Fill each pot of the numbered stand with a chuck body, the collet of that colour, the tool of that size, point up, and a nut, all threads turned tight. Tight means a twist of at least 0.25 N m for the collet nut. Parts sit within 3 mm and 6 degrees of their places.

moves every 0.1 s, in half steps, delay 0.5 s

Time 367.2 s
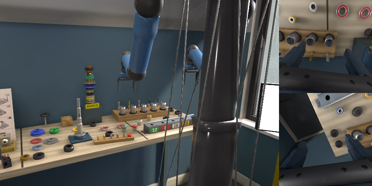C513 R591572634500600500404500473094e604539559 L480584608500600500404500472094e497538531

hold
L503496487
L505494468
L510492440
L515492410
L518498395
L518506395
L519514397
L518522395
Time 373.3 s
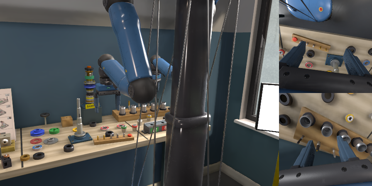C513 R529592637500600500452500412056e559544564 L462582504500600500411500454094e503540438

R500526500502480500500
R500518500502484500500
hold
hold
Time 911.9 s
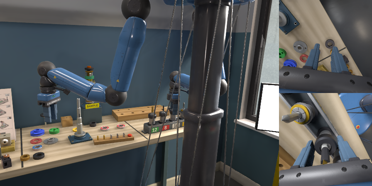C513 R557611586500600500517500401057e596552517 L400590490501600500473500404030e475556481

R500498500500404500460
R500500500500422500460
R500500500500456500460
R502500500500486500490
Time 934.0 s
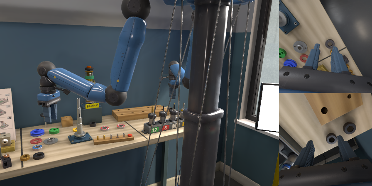C513 R563602647500600499486501599058e576555569 L400590490501600500473500404030e475556481

R502554524502474500500
R500544510500482500500
R500530502500488500500
hold
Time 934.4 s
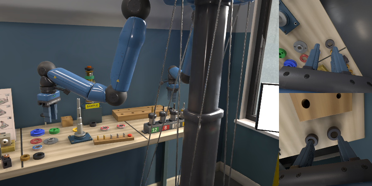C513 R564613663500600500460500592058e575549584 L400590490501600500473500404030e475556481

R500502500
hold
hold
R500514498
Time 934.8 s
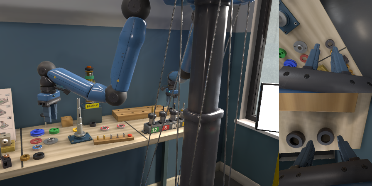C513 R565625669500600499442501582058e574544593 L400590490501600500473500404030e475556481

R498528499
R498530499
R500526500500500500460
R500518500500500500460
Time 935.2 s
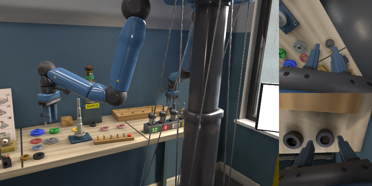C513 R565626670500600500440500580058e574544594 L400590490501600500473500404030e475556481

R500506500500500500460
hold
hold
hold
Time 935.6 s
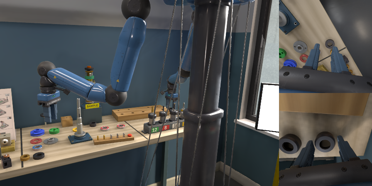C513 R565632670500600500441500580058e574542596 L400590490501600500473500404030e475556481

R500500500500500500490
R500500500500500500490
R500500500500500500490
hold
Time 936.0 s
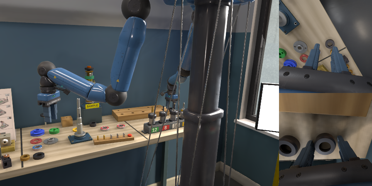C513 R565634670500600500440500580052e574541598 L400590490501600500473500404030e475556481

hold
R500472500
R500446500500498500500
R501442496500488500500
R501448494500476500500
R500450490500468500500
R500448484500464500500
R500448475500464500500
